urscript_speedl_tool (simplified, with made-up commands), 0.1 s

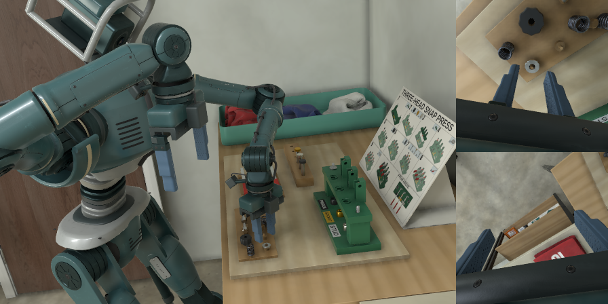R -109 325 727, 0 100 0, 38 0 92, 110. L 13 666 1026, 0 100 0, 75 0 67, 35. Base. Camera 735, -5 39 92, 99 12 0

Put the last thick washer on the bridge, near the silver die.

right: speedl(in_tool([0.000, 0.000, 0.000, 0.00, 0.00, 0.00]), a=5)
right: rq_move(0)
left: speedl(in_tool([-0.001, -0.002, 0.033, 0.00, 0.00, 0.00]), a=5)
left: rq_move(174)
set_base([0.000, 0.000, 0.00])
